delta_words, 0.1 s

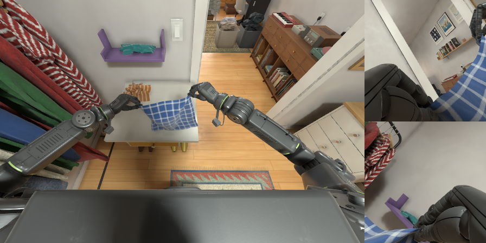R 37 367 369, -60 64 48, -47 -77 44, 0, tips 12 37 105, 18 44 106, 4 41 106, -10 38 102, -23 40 92. L -193 421 358, 58 70 41, -40 69 -60, 0, tips 12 -33 106, 18 -41 105, 4 -39 105, -11 -39 103, -24 -40 92. Base. Head 0 57. Camera 1529, 0 84 54, 100 0 0

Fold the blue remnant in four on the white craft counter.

R right 16 down 18 near 9 tipaway 2 cw 5 open 1t503517494i498489496m500494498r500500500l501500500 L left 6 up 20 tipaway 9 ccw 2 tipleft 2t501482493i499509496m500504498r500500500l500500500 B500500500
